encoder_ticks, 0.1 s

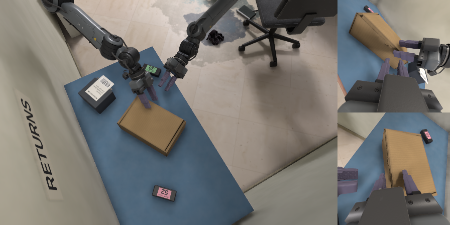R joints 33 16 -84 91 -12 -40 15, 394 143 101, 39 56 -73, 91 -12 39, 49. L joints -40 20 -28 103 25 16 45, 300 165 96, 95 -18 -24, -1 -82 57, 25. Torso joints 563. Camera 726 384 988, -33 -16 -93, -39 92 -2
2429,2233,1088,3082,1916,1589,2222,49,1595,2276,1726,3215,2327,2229,2555,25,563

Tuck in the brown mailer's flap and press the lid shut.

2422,2226,1082,3062,1925,1599,2218,48,1591,2237,1706,3199,2292,2239,2624,25,563
